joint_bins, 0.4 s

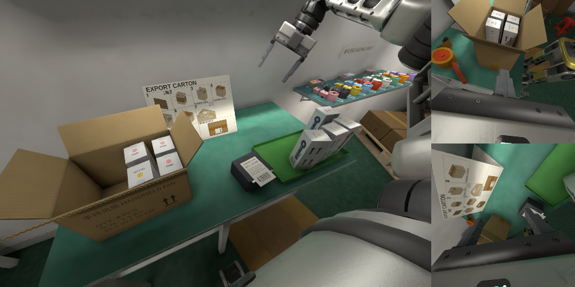R joints 125 58 -122 53 -52 92 41, 513 -450 356, 18 37 -91, -70 -60 -38, 90. L joints 68 77 -62 71 -42 96 -89, 424 396 275, 4 -82 -58, -100 -5 0, 0. Torso joints 426. Base. Head -26 44. Camera 114 -35 523, 65 -31 -69, -43 -90 0

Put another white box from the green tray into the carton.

128 130 128 125 128 127 134 208 128 128 128 128 128 128 128 0 128 128 128 128 128 128
